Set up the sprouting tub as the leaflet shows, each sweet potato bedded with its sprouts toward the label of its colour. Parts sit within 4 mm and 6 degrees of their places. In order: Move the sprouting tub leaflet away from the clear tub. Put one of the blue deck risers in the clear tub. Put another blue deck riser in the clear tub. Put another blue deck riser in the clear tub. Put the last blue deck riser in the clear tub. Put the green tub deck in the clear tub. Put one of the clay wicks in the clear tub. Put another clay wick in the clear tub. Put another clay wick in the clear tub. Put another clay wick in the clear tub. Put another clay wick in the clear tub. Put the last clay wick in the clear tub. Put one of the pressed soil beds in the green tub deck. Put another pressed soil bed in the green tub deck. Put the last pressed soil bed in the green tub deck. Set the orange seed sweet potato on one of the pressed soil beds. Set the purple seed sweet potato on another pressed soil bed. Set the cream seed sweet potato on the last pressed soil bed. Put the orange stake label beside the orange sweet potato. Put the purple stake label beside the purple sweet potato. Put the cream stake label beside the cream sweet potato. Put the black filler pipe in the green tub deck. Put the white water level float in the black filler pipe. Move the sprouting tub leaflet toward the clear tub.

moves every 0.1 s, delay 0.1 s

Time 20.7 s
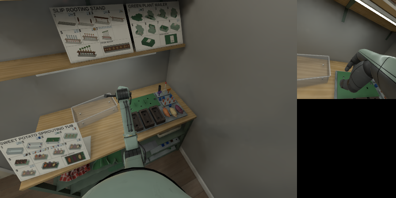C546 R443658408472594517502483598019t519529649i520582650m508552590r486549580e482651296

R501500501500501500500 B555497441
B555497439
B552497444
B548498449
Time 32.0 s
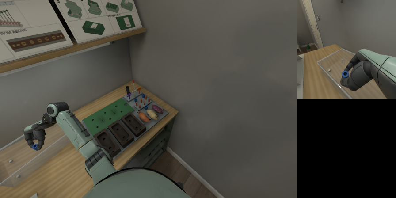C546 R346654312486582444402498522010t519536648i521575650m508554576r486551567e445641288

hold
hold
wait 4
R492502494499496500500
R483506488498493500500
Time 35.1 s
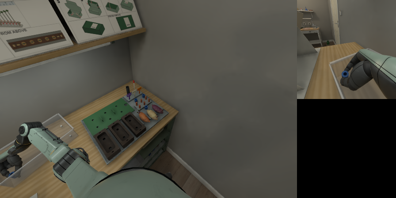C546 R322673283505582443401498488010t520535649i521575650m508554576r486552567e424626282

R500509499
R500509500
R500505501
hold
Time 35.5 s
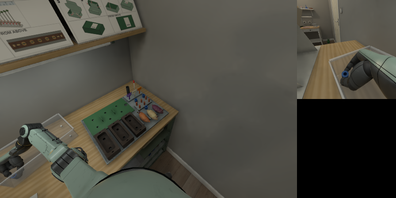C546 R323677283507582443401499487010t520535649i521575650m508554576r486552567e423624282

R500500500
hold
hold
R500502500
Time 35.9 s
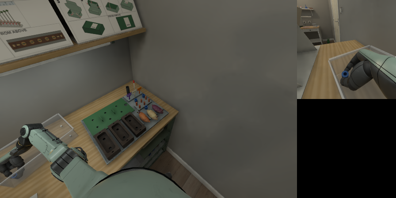C546 R322678283507582443401499487010t520535649i521575650m508554576r486552567e423624282

R500505500t501508498i501493498
R500504500t500503499i500498499
Rt500499500i500501500
hold
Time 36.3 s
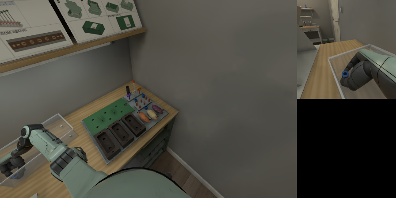C546 R322679283507582443401499487010t520535649i521576650m508554576r486552567e423623282

Rt500499500
Rt500499500i500501500
Rt500497500i499503500
Rt500497500i499504500
Rm500500502r500499502
Rm500499506r500498506
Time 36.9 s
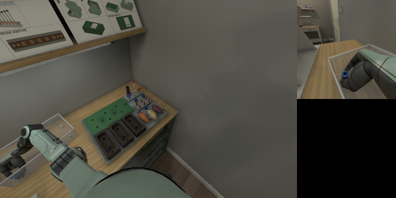C546 R322679283507582443401499487017t520531649i520580650m508554576r486552567e423623282

R500498500m500500507r500499506
R500490500m500499509r500499507
R501482501r500499506
R502477505501499500500m500499504r500498505
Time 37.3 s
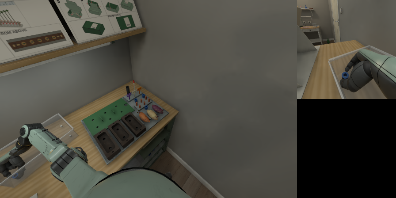C546 R322676283507582444401499487017t520530649i520581650m508552585r486550576e423624282

R504474511502499500500t500499500i500501500m500500503r500499503
R508473518504499501500
R514474524506498501500i500501500
R521476530508498501500
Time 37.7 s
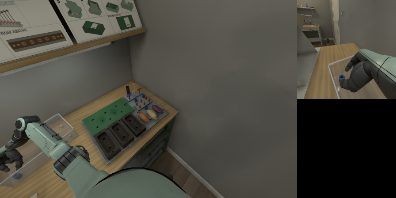C546 R325665289506585448401499486018t520530649i520583650m508552589r486548580e425624284

R527479533509497501500
R533484533510497501500
R535487533510497501500
R537490532510497501500
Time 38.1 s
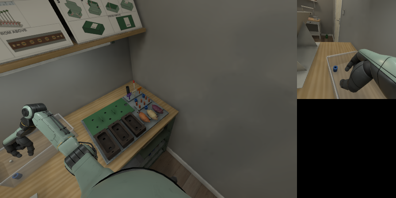C546 R338657304505592461402499483019t520530649i520583650m508552589r486548580e430628288

R539492531510497502500
R541495530510497502500
R542497529510498502500
R542499529511498502500
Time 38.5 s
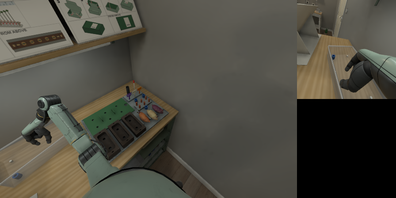C546 R355654319502597477402497479019t520530649i520583650m508552589r486548580e439634291

R543500529511497502500
R544501529510497502500
R544502529510498502500
R544502528510498502500
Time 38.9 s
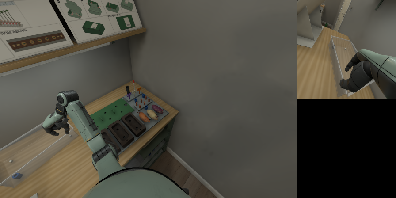C546 R374653333498600493403496476019t520530649i520583650m508552589r486548580e450641293

R544502528510497502500
R544503528510497502500
R545504528511498502500
R546504528511498503500
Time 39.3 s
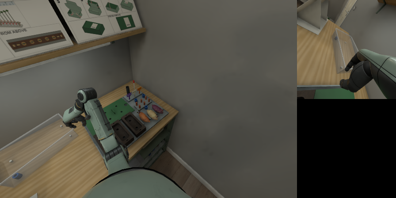C546 R393654346493599509404496472019t520530649i520583650m508552589r486548580e462646294

R546504527510498503500
R546503527510498502500
R546503526510497501500
R546502525509497501500
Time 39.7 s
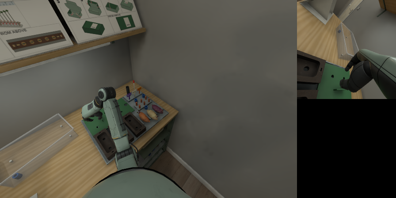C546 R413656359488596525405496468019t520530649i520583650m508552589r486548580e473650295

R547502525509497502500
R547501526509497502500
R548501526509497501500
R547501524509497501500
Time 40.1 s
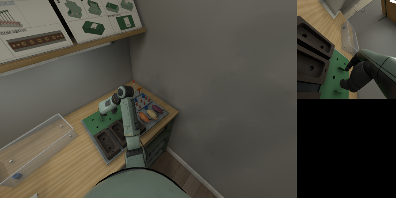C546 R434656371483591537407497463019t520530649i520583650m508552589r486548580e484651296

R547501524508497502500
R548502524508496501500
R548502524508496501500
R548503523508497502500
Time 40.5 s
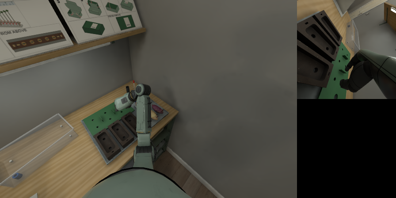C546 R455656382477585547410500457019t520530649i520583650m508552589r486548580e494650299

R548504523508497501500
R548505523508496501500
R547508523508496502500
R546513522508497502500
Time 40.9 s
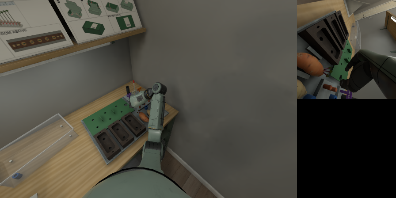C546 R477658393471578556412502452019t520530649i520583650m508552589r486548580e505647303

R543518520507497501500
R533521515506497500500
R521522510504498500500
R510518505502500500500
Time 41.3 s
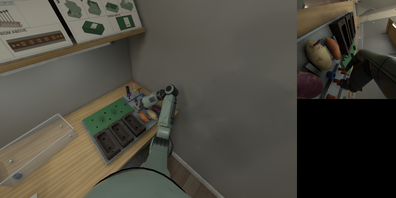C546 R493666401466571561415504448019t520530649i520583650m508552589r486548580e514643306

R503513501
R499508499
R499504500
hold
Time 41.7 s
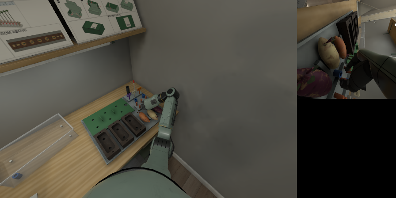C546 R495671402466571562415505448019t520530649i520583650m508552589r486548580e515643305

R500500500
hold
hold
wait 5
R499507500
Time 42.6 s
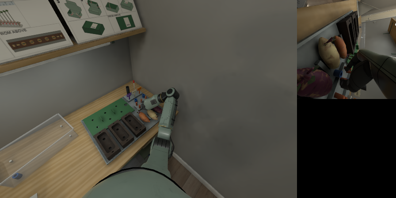C546 R495672402466571562415505448019t520530649i520583650m508552589r486548580e515644305

R499513500
R499514500
R500511499
R500506499
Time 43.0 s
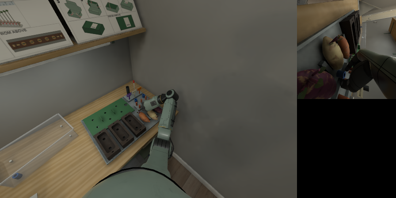C546 R494676403466571562415505448019t520530649i520583650m508552589r486548580e515644305

hold
hold
Rt500502500i500498500
Rt500505500i500495500
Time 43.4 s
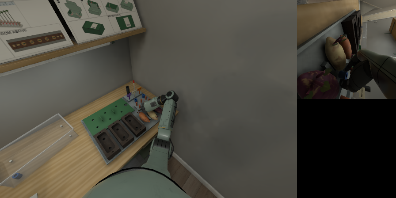C546 R494677402466571562415505448018t520530649i520583650m508552589r486548580e515644304

Rt500505500
Rt500504500i501495500
Rt500504500i501495500
Rt500501500i501495500
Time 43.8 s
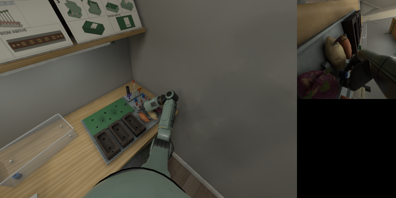C546 R494677402466571562415505448011t520534649i521578650m508552589r486548580e515644304

Rt500503499i500497499
Rt500507498i500494498m500500498r500500497
R500499500t501511497i501491497m500500496r500500496
R500490500
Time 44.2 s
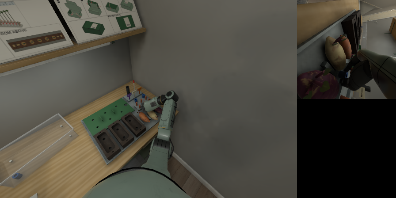C546 R494677402466571562415505448010t519535649i521576650m508552589r486548579e515644304

R499478499i501491498m500500496r500500497
R493470493m500500496r500500497
R484467487m500500496r500500497
R471471484500501500500t502510498m500500496r500501497
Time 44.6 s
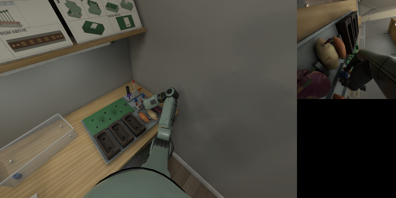C546 R493669401467571562415505448009t519536648i521575650m508552583r486548574e514644304

R460476482m500500496r500501497
R453483482500501501500
R450488483500502501500m500501497r500501497
R449492483
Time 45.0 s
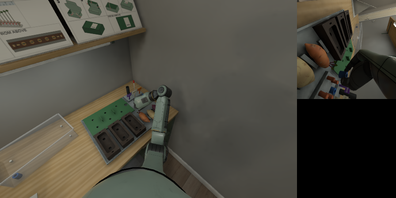C546 R477658393468571563414506450009t519536649i521575650m508552578r486549570e507649300

R449493483500501501500
R449494483500502501500m500501499r500502499
R448495483500502500500
R448495484500502500500
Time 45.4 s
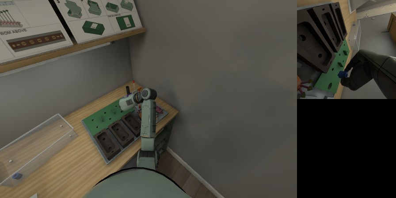C546 R455655386470571564412505453009t519536649i521575650m508554576r486551568e497654293

R449496484500502501500
R450496484
R449496484500501501500
R449496484501502501500
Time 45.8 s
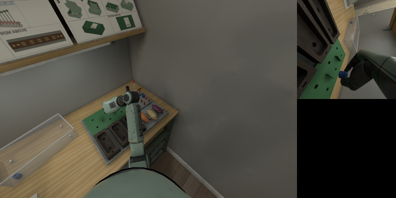C546 R432653378472571565410505456009t519536649i521575650m509554576r486552568e487656289

R449497484501502500500
R449497484500502500500
R448496484500502501500
R449497484
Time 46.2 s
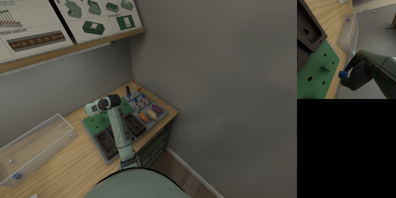C546 R409652371475571566409506459009t519536649i521575650m509554576r486552568e477656286

R449497484500501500500
R448498485500502500500
R448498485501502501500
R449499485501502501500
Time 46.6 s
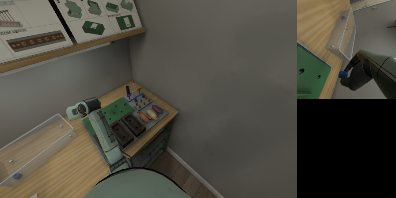C546 R386650364477571566408506462009t519536649i521575650m509554576r486552568e466654284

R449500486500502500500
R448503487500502500500
R448506488500502501500
R451512491500502501500
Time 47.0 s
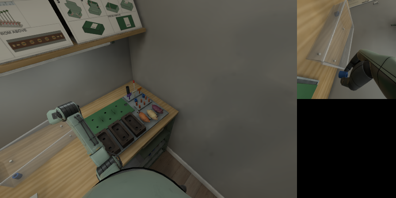C546 R363651358480571567406506466009t519536649i521575650m509554576r486552568e454649282

R456518495
R465526500501501501500
R475531506
R486532509
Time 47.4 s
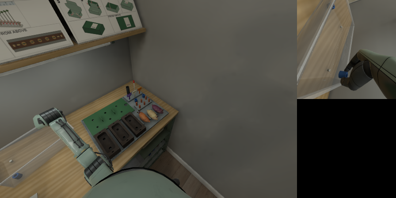C546 R343659355482571568405506469009t519536649i521575650m509554576r486552568e445644281

R494529509500500501500
R499521506
R501514503
R502508502
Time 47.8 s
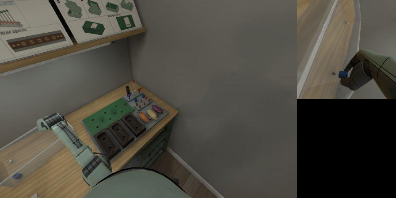C546 R339671358482571568405505469009t519536649i521575650m509554576r486552568e444644281

R501504501
hold
hold
hold
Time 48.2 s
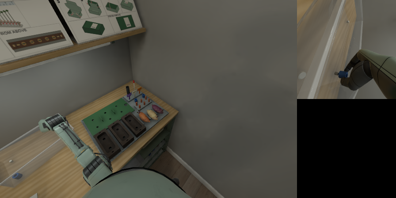C546 R339673358482571568405505469009t519536649i521575650m509554576r486552568e444644281

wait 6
R501502500500500501500
R501503500500500503500
R501505501
R500507501499501502500
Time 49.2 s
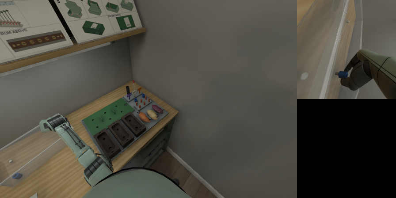C546 R339674358480570568405503469009t519536649i521575650m509554576r486552568e445645281

R500508500
R500507500500500500500
R500503500
hold
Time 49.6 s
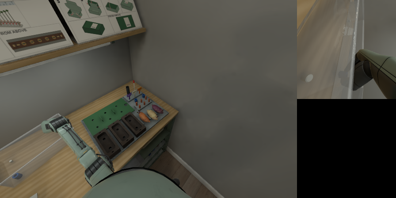C546 R339677358480571568405502470009t520536649i521575650m509554576r486552568e446645281

hold
R500503500
R500506500t502507498i501493498
Rt500502499i500498499
Rt500499500i500501500
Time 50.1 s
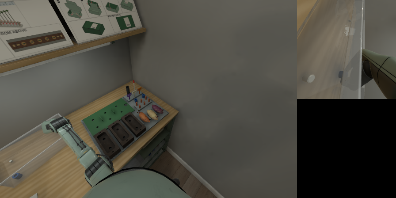C546 R339679358480571568405502470010t520536649i521575650m509554576r486552568e446646281

hold
Ri500501500
Rt500499500i500501500
Rt500497500i499503500
Rt500495500i499504500
